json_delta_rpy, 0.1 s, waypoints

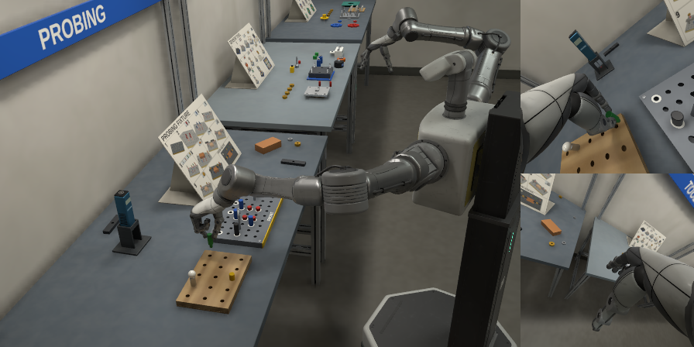R 508 -442 298, 0 0 -100, 100 0 0, 104, tips 9 -10 133, 25 112 135, 7 113 135, -11 113 131. L 554 614 87, 0 0 -100, -93 -37 0, 3, tips 16 -36 134, 17 -63 135, 7 -47 73, -11 -44 65. Base. Camera -357 1548 1000, 53 -70 -48, -81 -58 -5

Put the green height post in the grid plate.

{"right": {"position": {"x": 0.2, "y": -0.1, "z": -0.2}}, "left": {"position": {"x": 45.5, "y": -109.7, "z": 19.0}, "rotation": {"roll": 0.0, "pitch": 0.0, "yaw": -0.2}, "grip": 0.00, "thumb": {"thumb_x": 1.0, "thumb_y": -10.9, "thumb_z": -3.0}, "index": {"index_x": 2.1, "index_y": 10.5, "index_z": -3.0}, "middle": {"middle_x": 0.1, "middle_y": -0.1, "middle_z": -5.3}, "ring": {"ring_x": 0.0, "ring_y": -1.2, "ring_z": -4.0}}, "base": {"forward": -0.6, "left": -0.4, "turn_left": 0.0}}
